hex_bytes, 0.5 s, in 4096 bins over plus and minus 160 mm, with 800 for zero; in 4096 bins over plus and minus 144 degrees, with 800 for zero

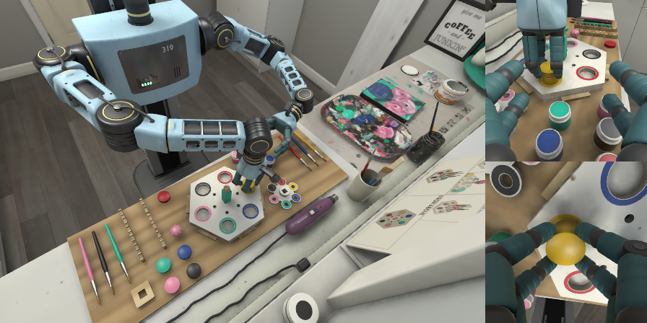R 68 656 392, 0 100 0, -65 0 -76, 16, tips 19 -17 130, 19 16 130, -19 16 130, -19 -17 130. L 118 595 502, -63 21 -75, -77 0 64, 78, tips 19 47 131, 19 -47 131, -19 -47 131, -19 47 131. Base. Camera 720, 6 81 58, 100 -7 0

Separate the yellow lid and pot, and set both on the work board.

7B080B5E4800800800FFF7FD8047FD8008057FD8008018008008098018158058CD8008008004E5800800800800800800800800800800800800800800800
